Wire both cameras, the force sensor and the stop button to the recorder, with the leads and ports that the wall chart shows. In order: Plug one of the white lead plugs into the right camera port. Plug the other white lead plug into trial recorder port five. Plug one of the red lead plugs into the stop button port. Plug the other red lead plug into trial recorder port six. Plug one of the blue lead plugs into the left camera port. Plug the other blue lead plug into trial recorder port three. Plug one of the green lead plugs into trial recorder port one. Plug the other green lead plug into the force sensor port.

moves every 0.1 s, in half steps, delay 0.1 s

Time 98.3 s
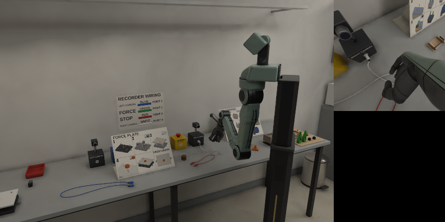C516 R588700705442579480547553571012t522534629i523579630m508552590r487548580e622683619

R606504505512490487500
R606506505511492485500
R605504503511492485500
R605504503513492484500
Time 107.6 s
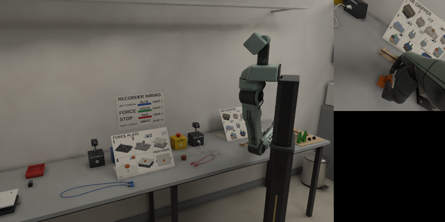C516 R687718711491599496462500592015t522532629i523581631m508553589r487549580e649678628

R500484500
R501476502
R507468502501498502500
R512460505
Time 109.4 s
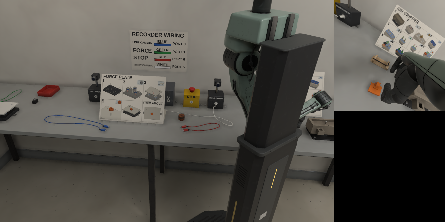C530 R682702566489599501517500599025t522525630i522587631m508553589r487549580e611677511

R441462552500532504500
R438462553500534504500
R436462552502536505500
R436460552504536506500
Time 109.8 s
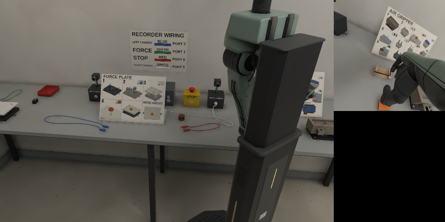C530 R667693579487599504543502590031t521522631i521591633m508553589r487549580e599680514

R437462551505534504500
R443466546506530502500
R452470539506524502500
R466478527503518503500
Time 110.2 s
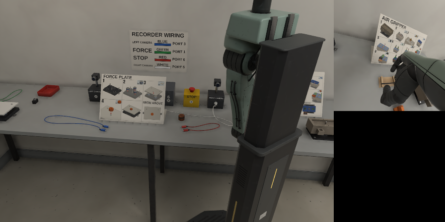C530 R655685589486599510562501578031t521522631i521591633m508553589r487549580e594682515

R478488517503510503500
R490494509502504501500
hold
hold
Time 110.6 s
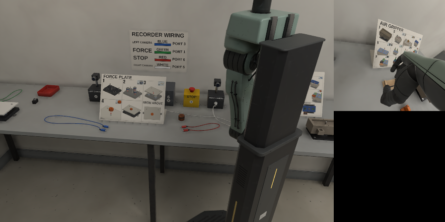C530 R650682593486598513569500572031t521522631i521591633m508553589r487549580e592682516

hold
R500504500
R500516500e500516500
R500532500e500534500
R500544500e499542497
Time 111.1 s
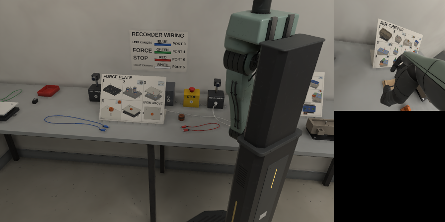C530 R650685593486598513569500572031t521522631i521591633m508553589r487549580e591685516

R500552500e494542493
R500548500e495542496
R501540498e500542500
R500538500e502542501
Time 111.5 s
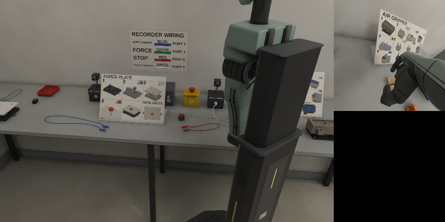C530 R650694593486598513569500572031t521522631i521591633m508553589r487549580e591692515

R500540500e500542500
R500540500e500540500
R500532500e503538503
R500518500e506530507
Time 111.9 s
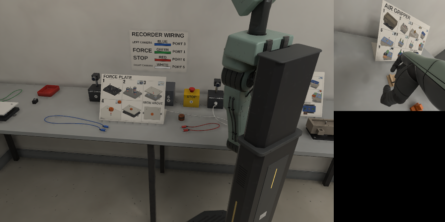C530 R650703593486598513569500572031t521522631i521591633m508553589r487549580e591701516

hold
hold
hold
R498502499
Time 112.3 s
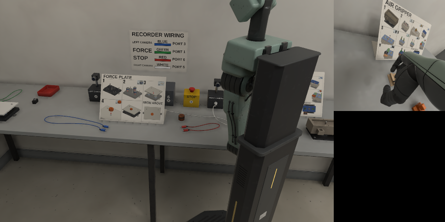C530 R650705593486598514569500572031t521522631i521591633m508553589r487549580e592705517

hold
B500500502
B499500507
B498500514
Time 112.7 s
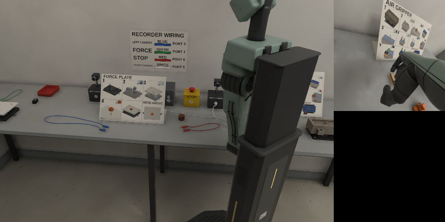C530 R650705594486598513569500573031t521522631i521591633m508553589r487549580e591705516

B498500521
B498500527
B497500533
B496500539
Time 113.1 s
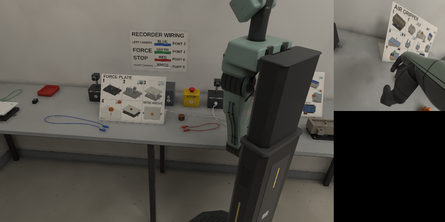C530 R642705597485598512564500577031t521522631i521591633m508553589r487549580e590705516

R498500499 B495500545
B495500550
B495500554
B494500558
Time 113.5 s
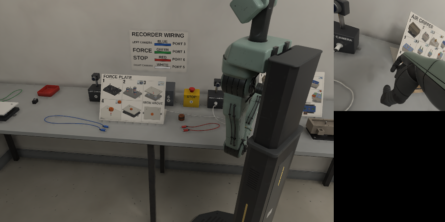C530 R627705602483598510552500585031t521522631i521591633m508553589r487549580e587705515

B494500561
R500500500 B493500565
B493500567
B493500568
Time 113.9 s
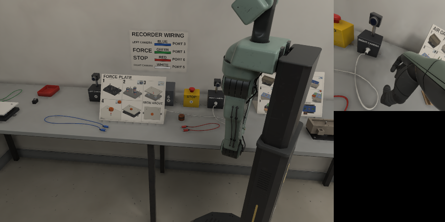C530 R605706606482598507535500594031t521522631i521591633m508553589r487549580e582705513

B493500568
B493500567
B494500567
B494500565
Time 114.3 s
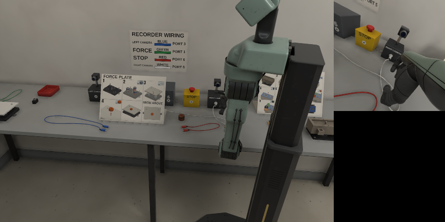C530 R581706606481598503515500599031t521522631i521591633m508553589r487549580e578705509

B493500563
B494500560
B494500556
B495500551
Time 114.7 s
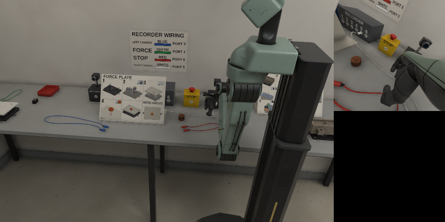C530 R557705600481598499494500600031t521522631i521591633m508553589r487549580e574705505

B495500547
B496500541
B496500535
R502500501 B497500529
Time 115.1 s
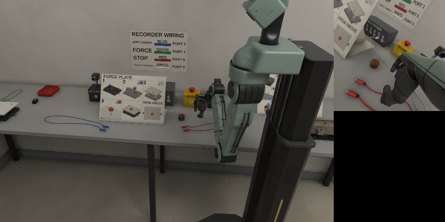C530 R544706595481598497482500598031t521522631i521591633m508553589r487549580e573705502

B497500523
B498500516
R502500501 B499500509
hold
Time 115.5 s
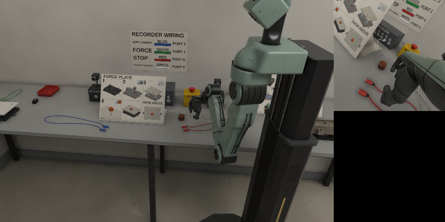C530 R538706591481598495476500597031t521522631i521591633m508553589r487549580e572705501

hold
hold
R502500501 B500500500
R504500501
R504500501500502500500
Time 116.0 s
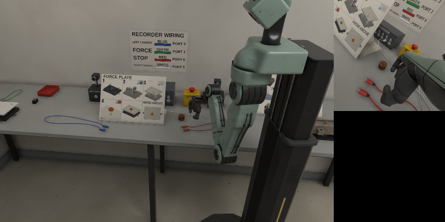C530 R538706591481598495475500597031t521522631i521591633m508553589r487549580e572705501

R506498502
hold
R504500501
hold
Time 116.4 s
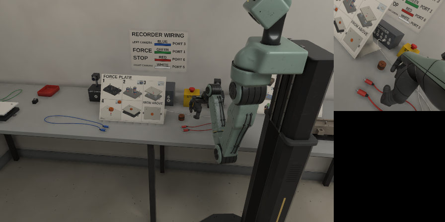C530 R539705592481598495476500597031t521522631i521591633m508553589r487549580e572705501

R502500501499502502500
hold
R501500498500500500500
hold
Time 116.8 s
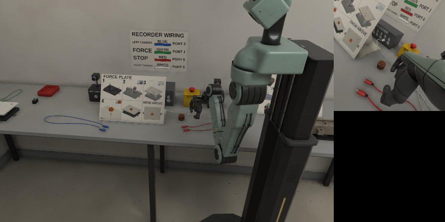C530 R539705592480598495477500597031t521522631i521591633m508553589r487549580e572705501

R498500499
hold
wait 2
Rt499496506i499503505
Rt498493512i498506511
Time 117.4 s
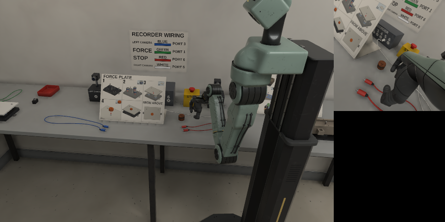C530 R539705592481598495477500597032t521520632i521592634m508553589r487549580e572705501

Rt498491514i498509515
Rt500494511i499505511
Ri500503505
Rt503498503
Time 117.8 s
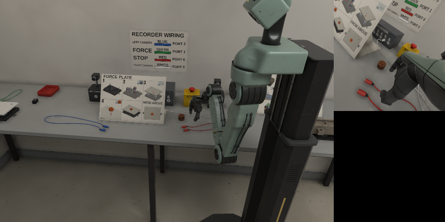C530 R539705592481598495477500597046t520511647i519601649m508553589r487549580e572705501

Rt500499501
Rt500499500
R498500499502500501500t498500499
R493502497508500501500t499500500
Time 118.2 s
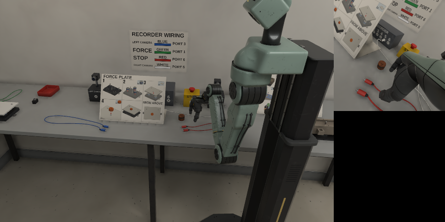C530 R539706592480598496477499597047t520511649i519602650m508553589r487549580e572705500

R483506495516500504500
R475510492523500507500
R468514489528500507500
R463514490531500508500
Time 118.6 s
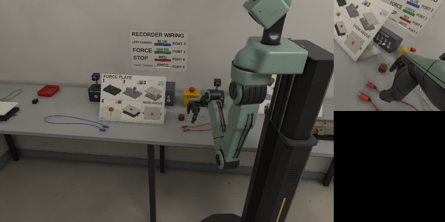C530 R534708591477597511477484596047t519510649i519602650m508553589r487549580e574707488

R465514491533500509500
R469516490529500507500
R475518492523500507500
R485520494516500504500
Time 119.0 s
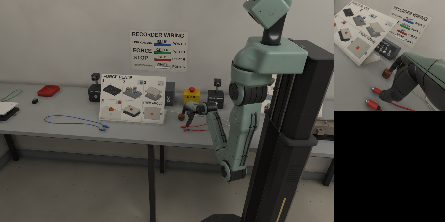C530 R527710590473592529478465591047t519510649i519602650m508553589r487549580e576708476

R493520497507500503500
R499522497
R502520494496500500500
R503514488490500498500
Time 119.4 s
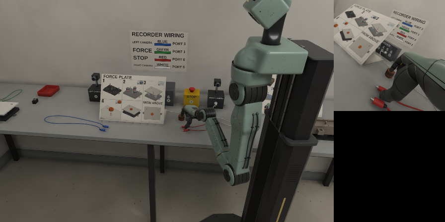C530 R526715590472590533478460589047t519510649i519602650m508553589r487549580e578708469

R503510486484500496500
R503510486479500494500
R503512488472500493500
R502514490471500493500t500496499
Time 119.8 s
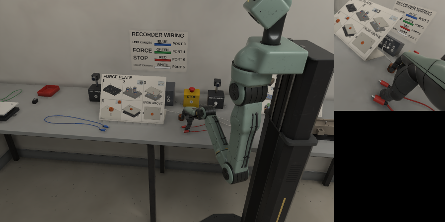C530 R527717586475595518477476594043t520514649i519602650m508553589r487549580e577708474

R503512493475500492500t499495499
R502510494481500495500t499493500
R501506496488498497500t499493500
Rt499493500
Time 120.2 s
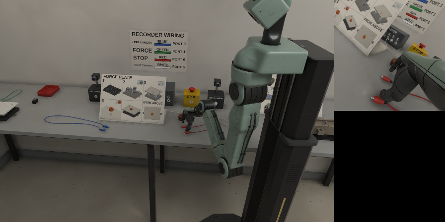C530 R527719584478598504477491597046t520511648i519602650m508553589r487549580e574708482

Rt499495500
hold
hold
hold
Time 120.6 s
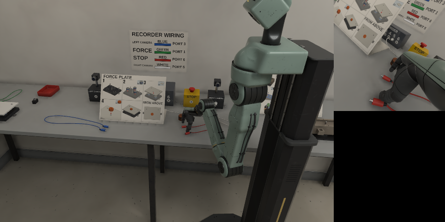C530 R527719584478598503476492597049t519509648i519602650m508553589r487549580e574708482

Rt499499500
R499502502496500499500t500503497i500496494
R498502506489502496500t500507492i500495492
R497502507487502495500i500496491
R497500507t500503495i501496492
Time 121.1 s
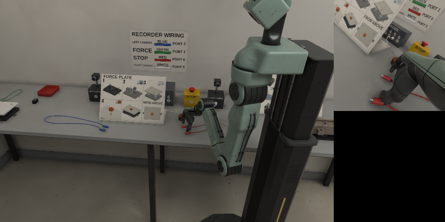C530 R527719584480598499477496597042t520513645i519597644m508553589r487549580e573708485

R499504508t501504492i502496492
R500508504t502506490i502496492
R501512503t501505490i501496494
R499516502t501505494i501496497
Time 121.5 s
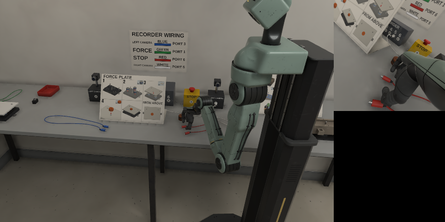C530 R527720585481598496477500597033t521520634i521591633m508553589r487549580e572707488

R499520502t501504497i501496499
R500520500t501503499i501495500
R501516498t500502500i500495500
R501514498t500502500i500495500
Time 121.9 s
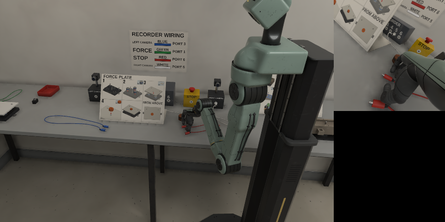C530 R527724586481598496477499597024t522525628i523586630m508553589r487549580e573708487

R500508500t500504500i500495500
Ri501495500
Rt500504501i501495501
Rt500504501i501495501
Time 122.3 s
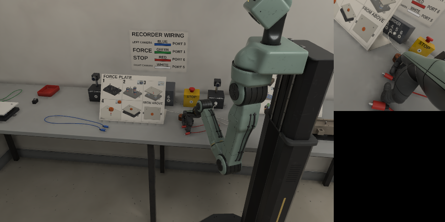C530 R527725586481598496477499597019t522528628i523579630m508553589r487549580e573708486

Rt499504500i500495500
Rt499505500i500495500
Ri500495500
Rt500504501i501495500
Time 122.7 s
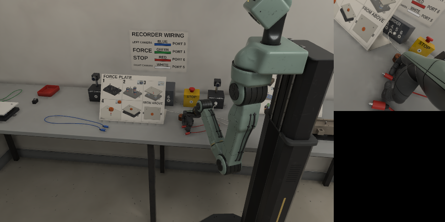C530 R527725586481598496477499597011t522532628i524573630m508553589r487549580e573708486

Rt500504501i501495500
Rt500504500i501495500
Rt500504500i500495500
Rt500499501i499500500
